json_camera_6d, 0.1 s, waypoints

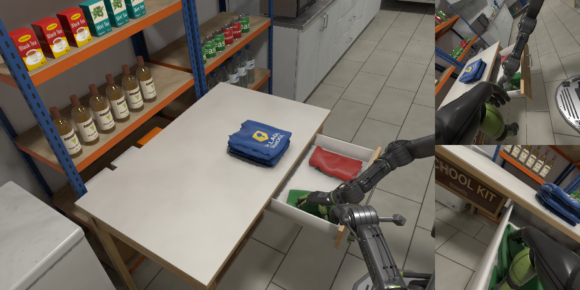R 382 287 1396, -11 77 63, -80 -44 40, 96, tips 16 -21 120, 21 106 124, 4 108 125, -13 107 122, -28 101 104. L 410 269 1067, 9 76 64, -8 65 -76, 49, tips 15 -15 124, 21 -79 125, 4 -79 125, -13 -79 122, -27 -81 109. Base. Camera 1872, -10 -76 -64
{"right": {"position": [0.382, 0.287, 1.396], "rotation": [-0.583, 0.461, -0.669, -0.805, -0.439, 0.399], "gripper": 0.096, "thumb": [0.016, -0.021, 0.120], "index": [0.021, 0.106, 0.124], "middle": [0.004, 0.108, 0.125], "ring": [-0.013, 0.107, 0.122], "little": [-0.028, 0.101, 0.104]}, "left": {"position": [0.410, 0.269, 1.067], "rotation": [0.993, -0.014, -0.120, -0.083, 0.650, -0.756], "gripper": 0.049, "thumb": [0.015, -0.015, 0.124], "index": [0.021, -0.079, 0.125], "middle": [0.004, -0.079, 0.125], "ring": [-0.013, -0.079, 0.122], "little": [-0.027, -0.081, 0.109]}, "base": [0.000, 0.000, 0.000]}

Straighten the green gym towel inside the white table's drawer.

{"right": {"position": [0.384, 0.288, 1.396], "rotation": [-0.583, 0.460, -0.670, -0.804, -0.443, 0.397], "gripper": 0.096, "thumb": [0.014, -0.014, 0.122], "index": [0.021, 0.106, 0.124], "middle": [0.004, 0.106, 0.125], "ring": [-0.013, 0.107, 0.122], "little": [-0.028, 0.105, 0.102]}, "left": {"position": [0.409, 0.269, 1.066], "rotation": [0.993, -0.012, -0.122, -0.085, 0.649, -0.756], "gripper": 0.047, "thumb": [0.015, -0.016, 0.125], "index": [0.021, -0.079, 0.125], "middle": [0.004, -0.078, 0.125], "ring": [-0.012, -0.079, 0.122], "little": [-0.027, -0.080, 0.109]}, "base": [0.000, 0.000, 0.000]}
